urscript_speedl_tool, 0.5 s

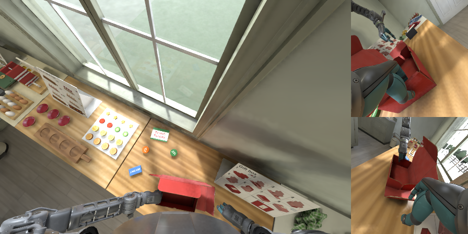R 274 815 -255, -1 100 -3, -82 1 57, 29, tips 16 16 124, 16 77 125, 6 44 73, -10 40 65. L -112 912 -188, 16 97 19, -98 13 14, 0, tips 15 -33 123, 17 -52 125, 7 -45 63, -10 -43 55. Base. Head 0 69. Camera 964, 0 93 36, 100 0 0

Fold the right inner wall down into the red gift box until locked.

speedl(in_tool([-0.009, -0.021, 0.052, -0.37, 0.36, 0.35]), a=5) # right
rq_move(176) # right
set_thumb([0.000, 0.003, -0.001]) # right
set_index([0.000, 0.002, 0.000]) # right
set_middle([-0.003, 0.000, -0.001]) # right
set_ring([0.002, 0.000, 0.000]) # right
speedl(in_tool([0.000, 0.000, 0.000, 0.00, 0.00, 0.00]), a=5) # left
rq_move(255) # left
set_thumb([-0.003, 0.001, 0.002]) # left
set_index([0.000, 0.000, 0.000]) # left
set_middle([0.000, 0.000, 0.000]) # left
set_ring([0.000, 0.000, 0.000]) # left
set_base([0.000, 0.000, 0.000])
set_head([0.00, 0.00])
